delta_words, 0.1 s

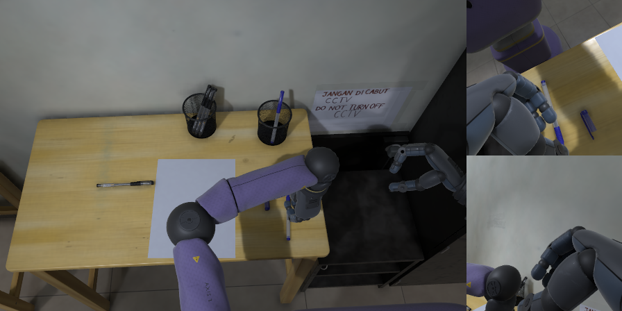R 299 695 372, -84 52 16, -18 -56 81, 19, tips 19 1 106, 26 36 98, 7 36 98. L 133 942 402, -25 84 48, -19 -53 83, 21, tips 17 -2 105, 26 -38 98, 7 -38 98. Camera 1012, -1 87 50, 100 1 0

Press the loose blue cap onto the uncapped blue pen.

R right 6 down 18 near 3 tipaway 2 ccw 4 tipright 5 close 1t500499500i500500500m500499500 L left 4 up 1 away 1 cw 9 tipleft 3 open 1t500500500i500500500m500500500
